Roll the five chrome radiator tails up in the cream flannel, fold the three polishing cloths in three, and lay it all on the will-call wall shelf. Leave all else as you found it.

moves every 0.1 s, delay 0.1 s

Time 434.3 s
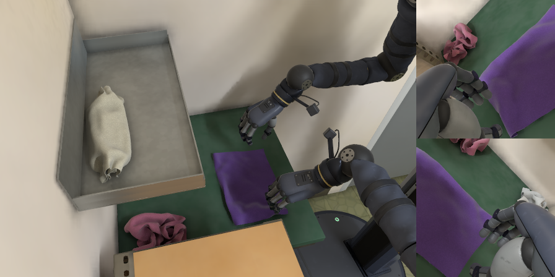C550 R536686405493600497408492461037t514521624i521573625m504573625r487574622l472576609e637647444 L549686353492600500600508503038t515479624i521427625m504427625r487426622l472424609e598625276

R481500496501501498500 L480499496500499498500e492492502
R480500495501501498500 L480500496500499498500e491492502
R480500495 L480500496e492493502
R481500495500501498500 L481500496500499498500e494495503
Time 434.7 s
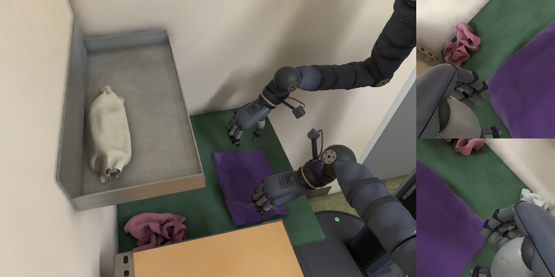C550 R528686403496600498408496462037t514521624i521573625m504573625r487574622l472576609e627650441 L540686351495600500600505504038t515479624i521427625m504427625r487426622l472424609e594622277

R481499495501501498500 L480499496500499498500e494495504
R481499495 L481500496500500498500e493495504
R481500495501501499500 L481500496500500498500e493495504
R482503495 L481501497501499499500e494496505
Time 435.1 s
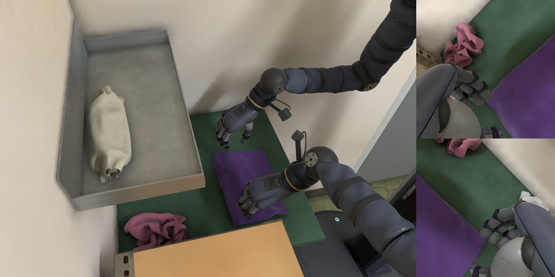C550 R519686401499600499407498463037t514521624i521573625m504573625r487574622l472576609e617651437 L532686349499600499600501505038t515479624i521427625m504427625r487426622l472424609e591620278

R483505495500500499500 L482505496500499499500
R485508496 L484508496
R486510497 L486510497
R488510497 L488510497
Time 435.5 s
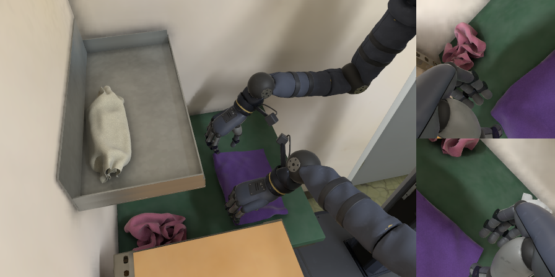C550 R511690399500600500407500463037t514521624i521573625m504573625r487574622l472576609e608652434 L523689347500600499600500506038t515479624i521427625m504427625r487426622l472424609e589619282

R489509496 L490509498
R491507497 L491508498
R492506498 L492507498
R494505498 L494505498
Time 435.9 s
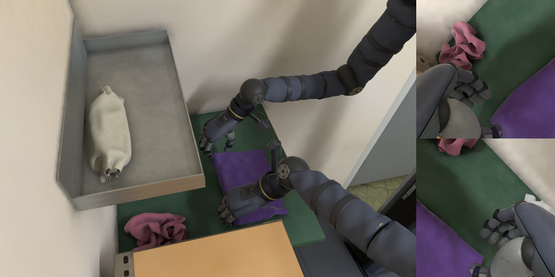C550 R507693398500600500407500463037t514521624i521573625m504573625r487574622l472576609e605651433 L519693347500600499600500506038t515479624i521427625m504427625r487426622l472424609e588620284

R496504498 L496503499
R498502499 L498502500
hold
hold
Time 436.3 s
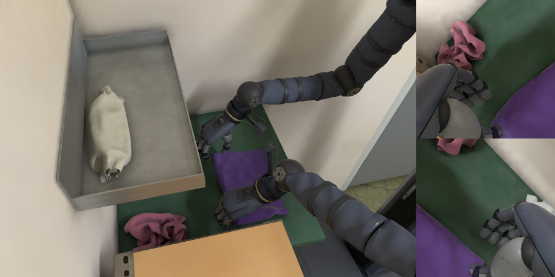C550 R505694397500600499407500463037t514521624i521573625m504573625r487574622l472576609e603651432 L518694346500600499600500506038t515479624i521427625m504427625r487426622l472424609e588620286

hold
R501503501t501502500r500499500l500499500 L501502500500500501500i500501500m500501500r500501500l500501500
R502505502500501502500t501507499i500497500m500499500l500498500 L502504500500500502500t500499500i499500500m500501500
R503506502t501502500i500499500m500500501 L503506500500500502500t500495499i500502500
R503506502499500502500t501506499i500497500m500498500r500498500 L503506500501500503500t500498500i500502500m500502500r500502500l500502500
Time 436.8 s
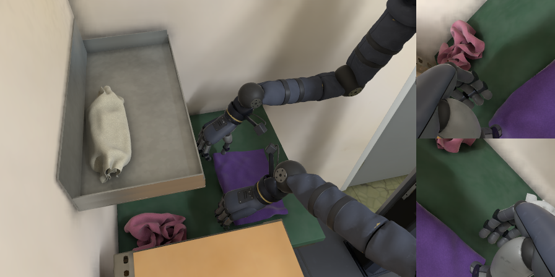C550 R506696398498600499407498464033t515524624i521572625m504572625r487573622l472575609e604652432 L518696346498600499600502506037t515479624i521427625m504428625r487427622l472425609e589621286

R502506502499500502500t500499500i499500500m500499500 L503506501501500503500t500496500m500501500
R502505502499500502500t500504500i500498500m500498500r500499500 L503506501500500502500t500501500i500499500r500501500
R502505501t499496501i500500501 L501505500t500501500i500501500
R501504500500500501500 L500504500
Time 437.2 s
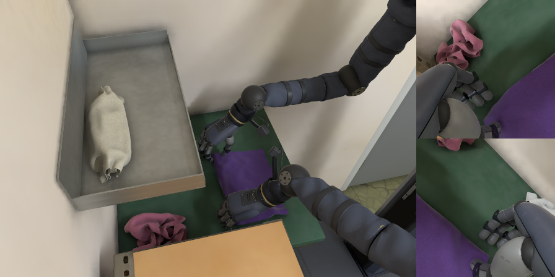C550 R507698398496600498407495464029t516527624i521570625m504571625r487571622l472574609e607652433 L519698347495600500600505506033t515476624i521428625m504429625r487429622l472427609e590623286

R500504499 L500503500i500501500e499498501
R500504500 L501503500
R500503500i500500499 L500503500
R500503500 L500504500
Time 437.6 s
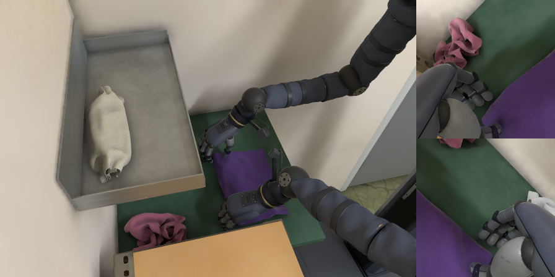C550 R507700398495600498407495464033t515523624i521571626m504570625r487571622l472574609e607652432 L519700347495600500600505506033t515477624i521429625m504429625r487429622l472427609e590623286

hold
hold
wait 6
R500501500 L500502499
R500502500 L500503499
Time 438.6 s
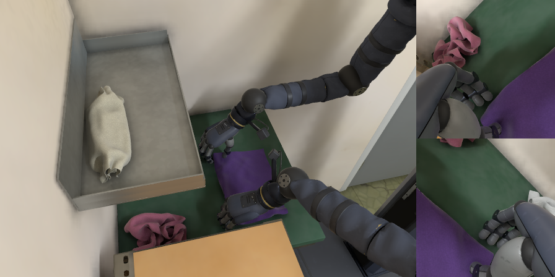C550 R507701398495600498407495464033t515523624i521571625m504570625r487571622l472574609e607652432 L519701347495600500600505506033t515477624i521429625m504429625r487429622l472427609e591624287

L500503500
L500504500
R500502500
L501503500
R499503500
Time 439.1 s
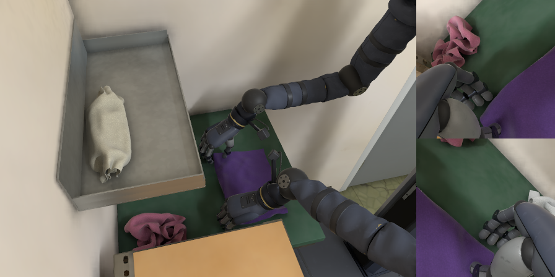C550 R507701398495600498407495464033t515523624i521571625m504570625r487571622l472574609e607652432 L519701347495600500600505506033t514477624i521429625m504429625r487429622l472427609e591624287

Rt501500500
Lt501501501
hold
R500502500 Lt501502501
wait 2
Rt500503501i500498501m500498500r500498500l500497500 Lt501500500r500503500l500503500
R501502500t501505499i500499500r500494500l500494500 Lt501495499i500502500m500501500r500506500l500505500
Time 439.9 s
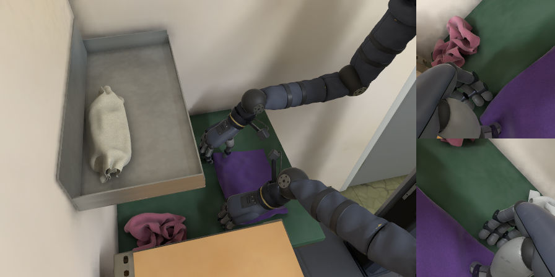C550 R507701398495600498407495464033t515523624i521571625m504570625r487571622l472574609e607652432 L519701347495600500600505506032t514476625i521429625m504429625r487429622l472427609e591624287

Rt500503500i500498500m500496500r500497500l500497500 L502503499t501497500i500503500m500503500r500503500l500503500
R501503501t501505499i500497499m500498499r500494500l500494500 L502503499t501494499m500501500r500503500l500503500
R501502501t501512498i500493499m500497499 L502503500t502484496i500508498m500504499r500502500l500502500
R502502501t500504500i500496500m500497500r500498500l500497500 L502503500t503471490i499514496m500508498r500503500l500503500
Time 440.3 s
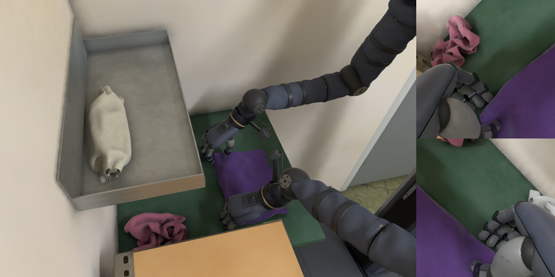C550 R508701398495600498407495464027t515525624i521568625m504567625r487567622l472569609e608652432 L520701347495600500600505506027t515473624i521432625m504431625r487433622l472431609e591624287

R502502501t500502501i500497501m500496501r500498500l501498500 L501502500t504469487i499516495m500510497
R502502501t500500501i500498501m500496501 L501501500t503479490i499512496m500508497r500503500l501503500
R503502501t500505499i500497499m500498499r500496500l500496500 L502501500t502485493i500512496m500506498r500504500l501504500
R503503501t502520493i499488496m500494497r500495500l500495500 L503502500i500513496r500504500
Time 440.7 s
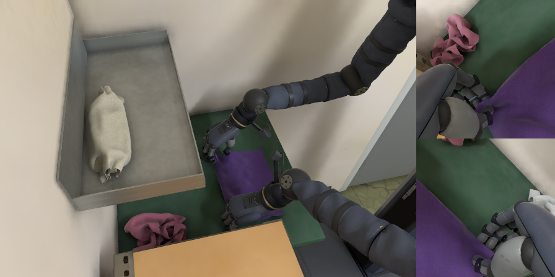C550 R508701399495600498407494464016t515532624i521564626m504563626r487563622l473565609e609652433 L521702346495600500600505506000t516453618i520440623m504439623r487437622l472435609e592625286

R503503501t504530486i499482493m500491496r500495500l500495500 L503503500t503485493m501505499r500503500l500503500
R503502501t503527487i499484494 L502505501t502484492i499515495m501505499r500503500l500503500
R502501501t503520490 L503505501i499516495m501505499
R502502501i500486495m501496499r500499500l500499500 Lt502484492m500506499r500502500l500502500
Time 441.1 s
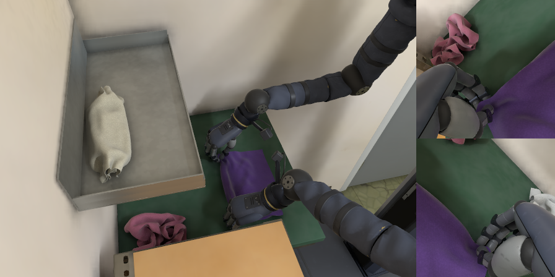C550 R509702399495600498407495464000t516545620i520558624m504557623r487558622l472559609e610652433 L521702346494600500600506506000t517452618i521439624m504441623r487441622l473438609e592625286

R502502502t503520490i500484494m501495498r500498500l500498500 L503504500t502483492i499517494l500502500
Ri499483494m501494498 Lt502482491m500506498r500502500l500502500
R500503501t502519490m500493498r500498500l500498500 Li499518493m501507498r500502500l500502500
Rt502520489i499482493r500498500l500498500 Li500519493
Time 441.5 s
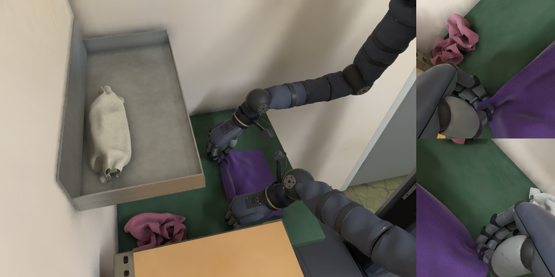C550 R510702399495600498407494464000t517547620i521560625m505557623r487556622l472558609e610652434 L522702347494600500600506506000t516451619i520439625m504442624r487443622l473441609e592625286

Ri500481493m500493497r500498500
R500503501t503521489l500498500 Lt503482490r500501500l500501500
Rm501492497r500498500 Lt502481490m500507497
Ri497484493l500498500 L502504500
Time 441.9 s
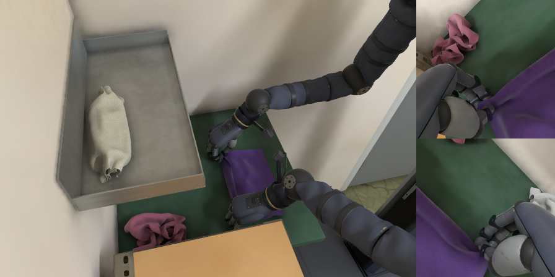C550 R510702399495600498407494464000t518553618i523556625m504555624r487553622l472555609e610652434 L522702347494600500600506506000t517451619i522439625m505442624r487445622l472443609e592625286

Lm500507497
Ri497483493r500499500 Li498520492r500501500l500501500
Rt502515492 Lt502481490
Rm500492496
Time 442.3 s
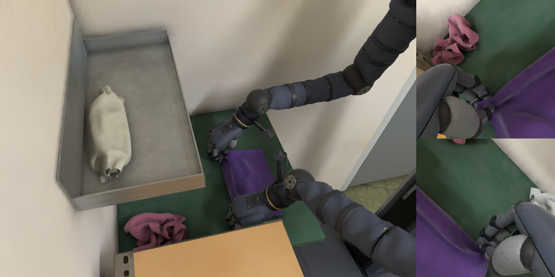C550 R510702399495600498407494464000t517553618i521557625m504555624r487552622l472554609e610652433 L522702347494600500600506506000t517451619i521438625m504443624r487445622l472443609e592625286

Li500521492
Rt502516491i499481492 Lm501507497
Rr500499500l500499500
Lr500501500
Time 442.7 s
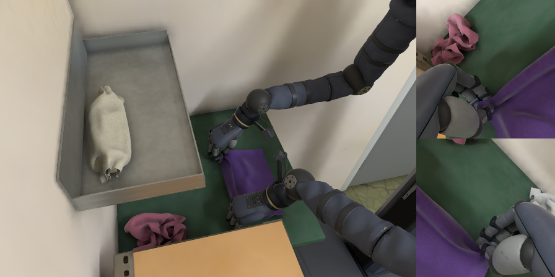C550 R510702399495600498407494464000t517553618i522557625m503555624r487552622l472553609e610652434 L522702347494600500600506506000t517451619i522438626m504444624r487446622l472444609e592625286

Rt502516491
Rm501492497
hold
Ri493484493r500499500l500499500
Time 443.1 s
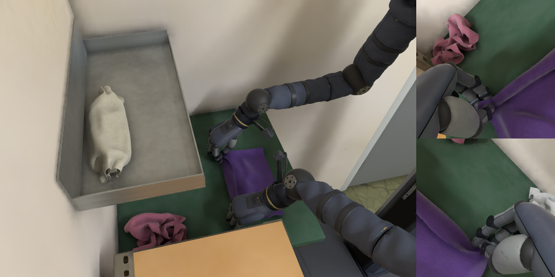C550 R510702399494600498407494464000t517554618i527554625m504554624r487551622l472553609e610652434 L522702347494600500600506506000t517451619i522438626m505444624r488447622l472444609e592625286

Rt502516491m501492496
hold
Ri498480491
Rt503517490 Ll500501500
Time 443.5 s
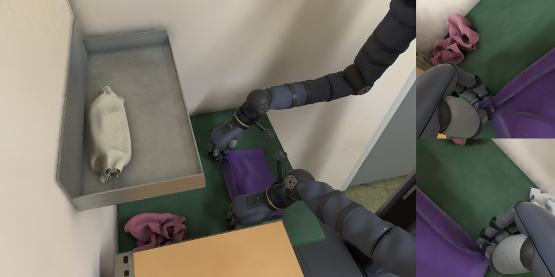C550 R510702399495600498407494464000t516554618i521557626m504553624r487550622l472552609e610652433 L522702346494600500600506506000t517451619i522438626m505444624r488447622l472444609e592625286

hold
hold
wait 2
R500499502 L502501501
R501495503 L503496501
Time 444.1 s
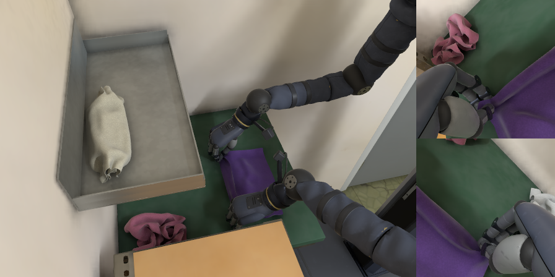C550 R510702399495600498407494464000t516554619i518558626m503553624r487550622l472552609e610652434 L522702346494600500600506506000t517451619i522438626m505444624r488447622l472445609e592625286

R503489502 L504490501500501500500t502481489
R505484501500500501500 L505485501500501501500
R507479502500499501500 L507480502
R507476502499499501500 L508477502500501501500
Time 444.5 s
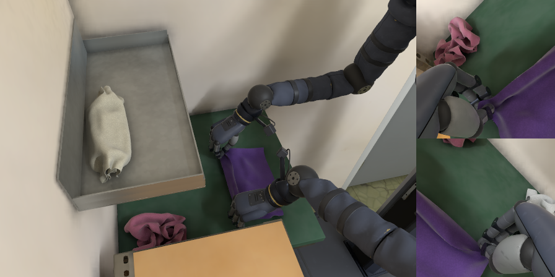C550 R512698400495600498407494464000t516554619i517559626m503553624r487550622l472552609e612652435 L524698347494600500600506505000t518451620i522438626m505445624r488447622l472445609e593624283

R507475502499499501500 L507475502499501501500e497491490
R506475503500499501500 L507474503499501501500e496490491
R505474503500500502500 L506474502500501502500e497491491
R505474502499500502500 L505474501500500502500
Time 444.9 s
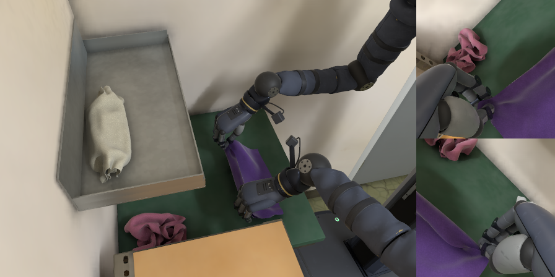C550 R515686401493600497408492462000t516554619i517559626m503553624r487550622l472552609e614651438 L527687348492600499600508504000t518451620i522438626m505445624r488447622l472445609e592621279

R505473501499500502500 L505474501500500502500
R504473501499500502500 L504474501500500502500
R503474502499500502500 L504474502500501502500
R503474502499500502500 L504473502500501503500e495490495
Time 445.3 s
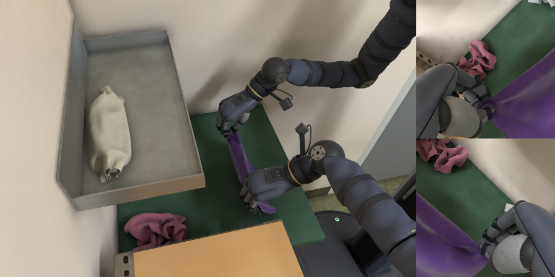C550 R517674401489599496408488463000t516554619i517559626m503553624r487550622l472552609e615651440 L529675349488599500599512504000t518451620i522438626m505445624r488447622l472445609e591618276

R504473502499500503500 L503473502500500503500
R504473501499500503500 L504474501500500502500
R504474501499500502500 L504474501500501502500
R503475501499500502500 L504476501499501502500
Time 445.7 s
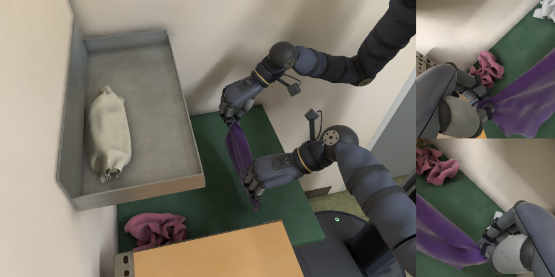C550 R518663402485599494408484463000t516554619i517559626m503553624r487550622l472552609e615650442 L531663350484599500599516503000t518451620i522438626m505445624r488447622l472445609e590614273

R503479501499500502500 L503479501500500502500e495491498
R502483502 L502482502500500502500
R502487501499499501500 L502487501
R502490501 L501490501500500501500
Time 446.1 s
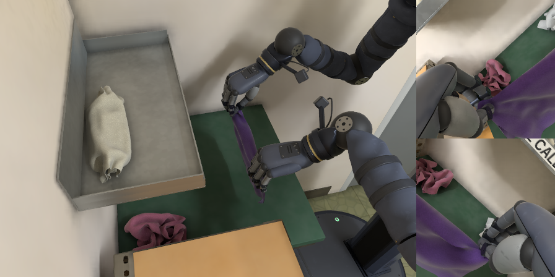C550 R519653403482598493409481463000t516554619i517559626m503553624r487550622l472552609e613650443 L532654350481598500598519502000t518451620i522438626m505445624r488447622l472445609e588611272

R501495501 L501494500
hold
R500500499
hold
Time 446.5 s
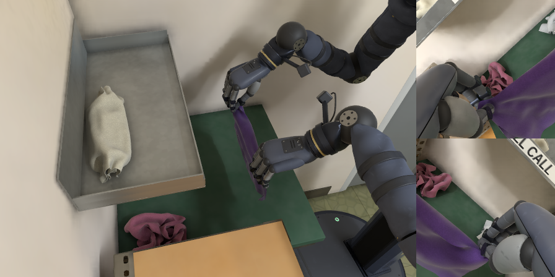C550 R520650403482598492409480463000t516554619i517559626m503553624r487550622l472552609e612649444 L532651350480598500598520502000t518451620i522438626m505445624r488447622l472445609e587610272

hold
hold
hold
hold
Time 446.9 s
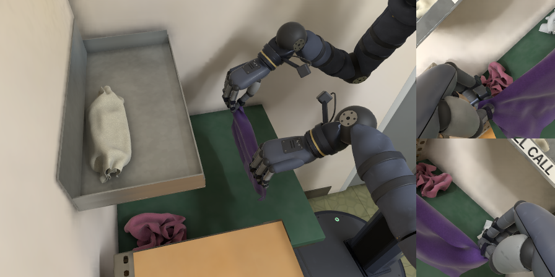C550 R520650403482598492409480463000t516554619i517559626m503553624r487550622l472552609e612649444 L532651350480598500598520502000t518451620i522438626m505445624r488447622l472445609e587610272

hold
hold
hold
hold
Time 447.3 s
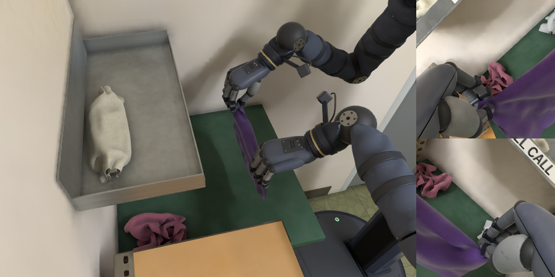C550 R520650403482598492409480463000t516554619i517559626m503553624r487550622l472552609e612649444 L532651350480598500598520502000t518451620i522438626m505445624r488447622l472445609e587610272

hold
hold
hold
hold
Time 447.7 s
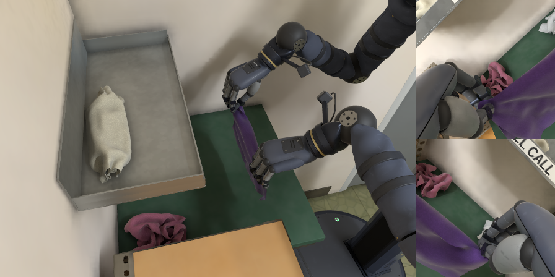C550 R520650403482598492409480463000t516554619i517559626m503553624r487550622l472552609e612649444 L532651350480598500598520502000t518451620i522438626m505445624r488447622l472445609e587610272

R500497500 L500497500
R500493500500501501500 L500494500500500501500
R499491500 L499491500
R499490500500500501500 L499490499500500501500
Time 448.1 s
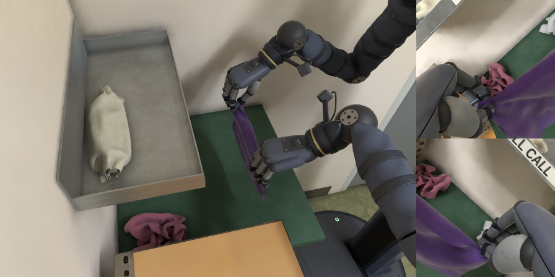C550 R519649403481598492409479463000t516554619i517559626m503553624r487550622l472552609e611649444 L532650350479598500598521502000t518451620i522438626m505445624r488447622l472445609e587610272

R500488500499500502500e496500497 L499488499500500502500
R500487500e496500497 L500487500
R499485500499500502500 L500485500500500502500
R499484501 L499484500
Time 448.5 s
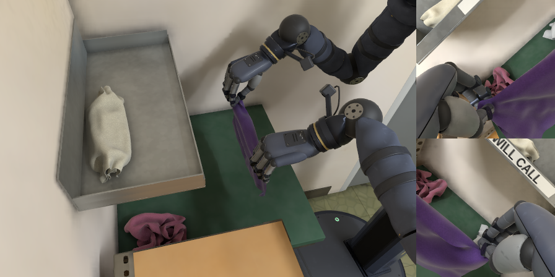C550 R519644403479597491410477464000t516554619i517559626m503553624r487550622l472552609e609649443 L532644350477597500597523502000t518450620i522438626m505445624r488447622l472445609e586608272

R499482500500501502500 L499482500500500502500
R499481500499501502500 L499480500500500503500e495489499
R499479500499500502500 L499479500500500503500
R499478500499500503500 L499478499499500502500
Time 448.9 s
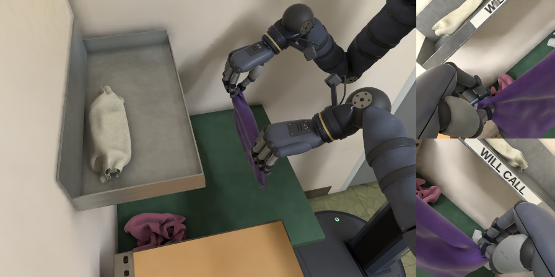C550 R518636403476597490410474465000t516554619i517559626m503553624r487550622l472552609e605649443 L531636350474596500596526502000t518450620i522438626m505445624r488447622l472445609e585604271

R499476500499501503500 L499476500500501503500
R499474500499501503500 L499474500500500503500
R499473500499500503500 L498473499500500503500
R499473500499500503500 L498473500500500503500e494485500
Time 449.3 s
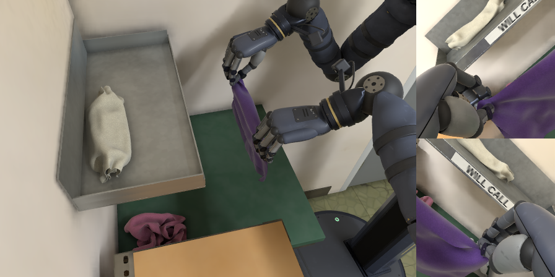C550 R518625403471595489411469466000t516554619i517559626m503553624r487550622l472552609e597647443 L531626350470595499595530502000t518450619i522438626m505445624r488447622l472445609e583600271

R498473500499501503500 L498473499500500503500e494484500
R498473500499501503500 L498472500500500504500e495487500
R499473499499500503500 L499473500500500504500e495486501
R499472500499500503500 L499472500499500503500
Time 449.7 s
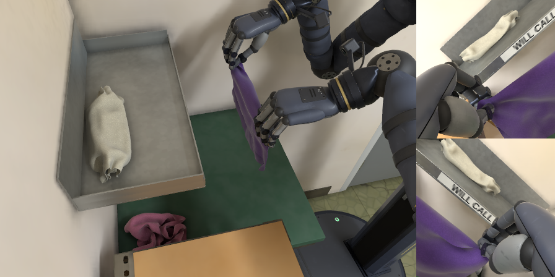C550 R517613403467594488412465467000t516554619i517559626m503553624r487550622l472552609e588644443 L529614350465594500594535502000t518450619i522438626m505445624r488447622l472445609e580594272

R498472500499501503500 L498472499499500503500
R497473500499501503500 L497473499500500503500
R496473499499500502500 L496474499500500503500
R495473498499500502500e476482502 L495473499500500503500
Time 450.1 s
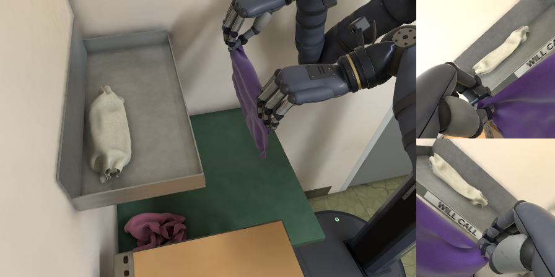C550 R516599403462591487414460468000t516554619i517559626m503553624r487550622l472552609e574636442 L528600350460592499591540502000t518450619i522438626m505445624r488447622l472445609e578586272

R494473498499500503500e478478510 L494473498
R494474499499501502500e479475516 L494473498500500502500
R494474499499501502500e480473517 L493473499500500503500
R493473499499500502500e481473516 L493473499500500503500
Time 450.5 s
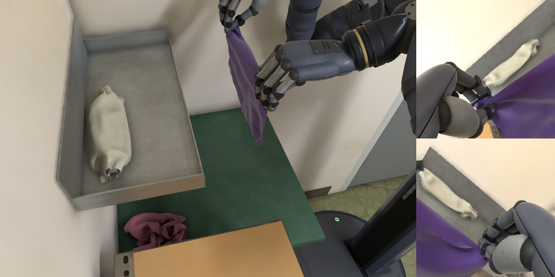C550 R513589402459590486415457470000t516554619i517559626m503553624r487550622l472552609e566629446 L526589349457590499590543502000t518450619i522438626m505445624r488447622l472445609e577581273

R493473498499500502500e483472515 L493474498
R493474497499500502500e485472514 L493474498500500502500
R500500500500500500500 L500501500500500500500
hold
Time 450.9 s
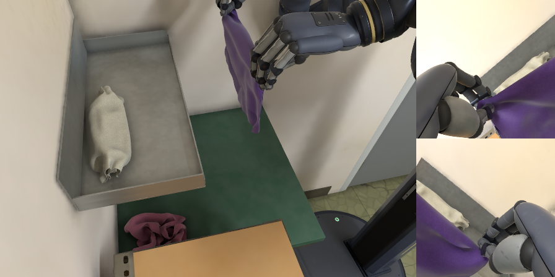C550 R511581401457589486416455470000t516554619i517559626m503553624r487550622l472552609e560620451 L522577348454589499589546502000t518450619i523438626m505445624r488447622l472445609e576575274

hold
hold
hold
hold
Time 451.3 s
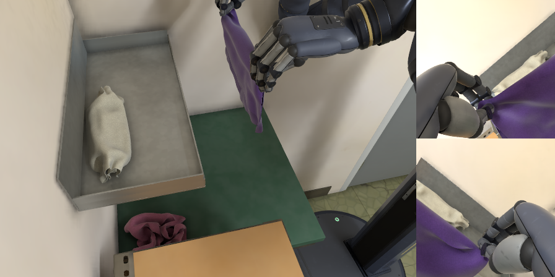C550 R511581401458589485416455470000t516554619i517559626m503553624r487550622l472552609e560620450 L523581349455589499589545502000t518450619i523438626m505445624r488447622l472445609e576577274

hold
hold
hold
hold
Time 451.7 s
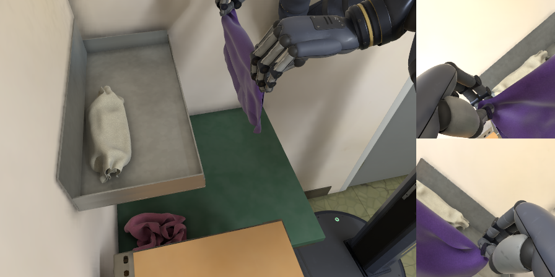C550 R511581401457589485416455470000t516554619i517559626m503553624r487550622l472552609e560620450 L523581349455589499589545502000t518450619i523438626m505445624r488447622l472445609e576577274

hold
hold
hold
hold
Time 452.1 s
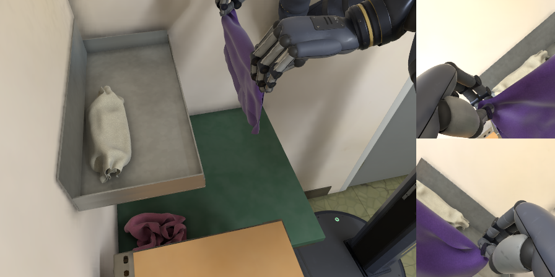C550 R511581401458589485416455470000t516554619i517559626m503553624r487550622l472552609e560620450 L523581349455589499589545502000t518450619i522438626m505445624r488447622l472445609e576577274

hold
hold
hold
hold
Re499502496
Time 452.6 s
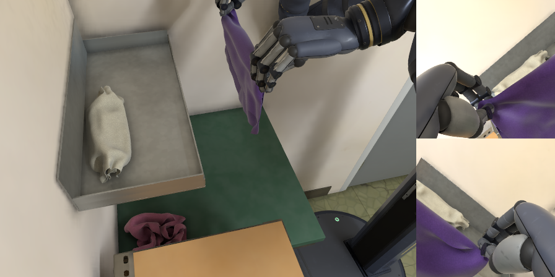C550 R511581401458589485416455470000t516554619i517559626m503553624r487550622l472552609e560620450 L523581349455589499589545502000t518450619i523438626m505445624r488447622l472445609e576577274

Re498506486
Re497509478
Re497507481
hold
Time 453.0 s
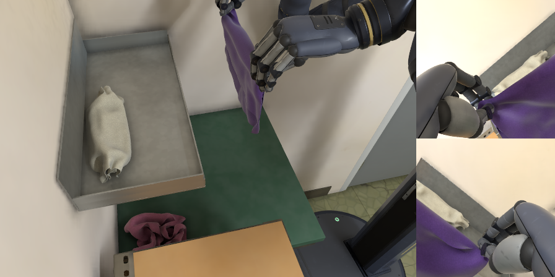C550 R511581401457589485416455470000t516554619i517559626m503553624r487550622l472552609e559622445 L523581349455589499589545502000t518450619i522438626m505445624r488447622l472445609e576577274

hold
hold
hold
hold
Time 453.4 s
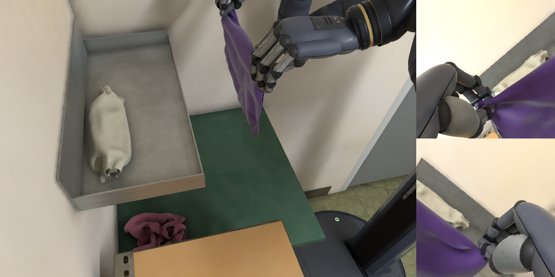C550 R511581401458589485416455470000t516554619i517559626m503553624r487550622l472552609e559623443 L523581349455589499589545502000t518450619i523438626m505445624r488447622l472445609e576577274

hold
hold
R493498499497500507500e510506512 L494497498500500508500
R485495499495501515500e519513515 L486494497500500515500
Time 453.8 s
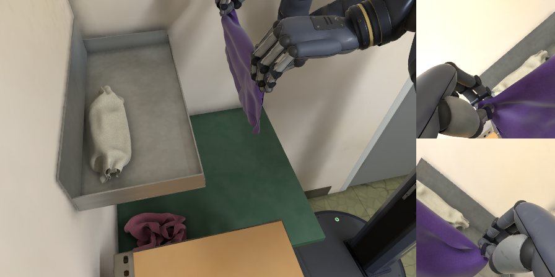C550 R511581401458589485416455470000t516554619i517559626m503553624r487550622l472552609e559623443 L523581348455589499589545502000t518450619i522438626m505445624r488447622l472445609e576577274

R482492498495501516500e516514505 L483492497500500516500
R481489496495500513500 L481489495500500514500
R481489495497500508500 L481489494500500509500
R483489495499500504500 L483489494
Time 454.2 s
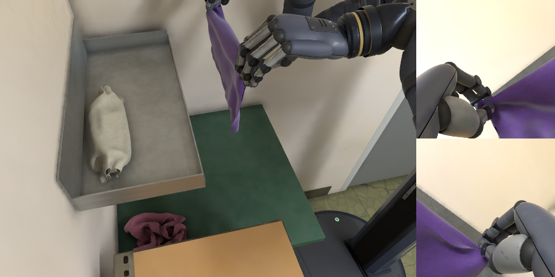C550 R502576400439576479428435475000t516554619i517559626m503553624r487550622l472552609e564627445 L514576347435576499576565502000t518450619i523438626m505445624r488447622l472445609e578578271

R484489495499500502500 L484489495500500502500
R485489497 L485489497
R491493499 L491493499e500494499
hold
